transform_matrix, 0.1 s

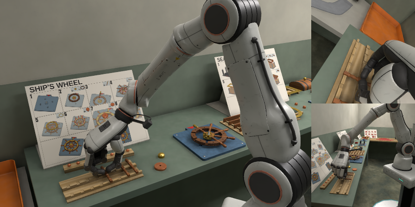R 576 -72 17, 1 0 -100, 67 74 0, 0, tips 24 54 154, 27 78 157, 9 62 96, -14 57 86, -30 57 77. Base. Camera 81 583 603, 39 -84 -38, -91 -42 -1
matrix: -0.743 0.670 0.009 0.576 0.670 0.743 -0.002 -0.072 -0.008 0.004 -1.000 0.017; gripper: 0.000; thumb: 0.024 0.054 0.154; index: 0.027 0.078 0.157; middle: 0.009 0.062 0.096; ring: -0.014 0.057 0.086; little: -0.030 0.057 0.077
base: 0.000 0.000 0.000

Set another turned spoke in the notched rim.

matrix: -0.743 0.670 0.009 0.576 0.670 0.743 -0.002 -0.073 -0.008 0.004 -1.000 0.025; thumb: 0.025 0.060 0.152; index: 0.028 0.072 0.154; middle: 0.009 0.062 0.092; ring: -0.015 0.058 0.082; little: -0.030 0.058 0.074
